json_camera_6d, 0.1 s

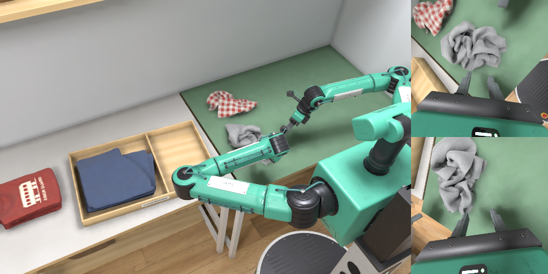R 377 -39 1726, -40 64 66, 47 -47 74, 52. L 243 68 1615, -15 18 97, 72 69 -2, 39. Base. Camera 2166, 3 -64 -76
{"right": {"position": [0.377, -0.039, 1.726], "rotation": [-0.784, -0.611, 0.113, 0.474, -0.471, 0.744], "gripper": 0.052}, "left": {"position": [0.243, 0.068, 1.615], "rotation": [0.675, -0.700, 0.232, 0.723, 0.691, -0.020], "gripper": 0.039}, "base": [0.000, 0.000, 0.000]}

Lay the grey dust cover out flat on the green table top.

{"right": {"position": [0.377, -0.039, 1.726], "rotation": [-0.784, -0.611, 0.113, 0.474, -0.471, 0.744], "gripper": 0.052}, "left": {"position": [0.259, 0.075, 1.623], "rotation": [0.748, -0.619, 0.238, 0.632, 0.774, 0.028], "gripper": 0.039}, "base": [0.000, 0.000, 0.000]}
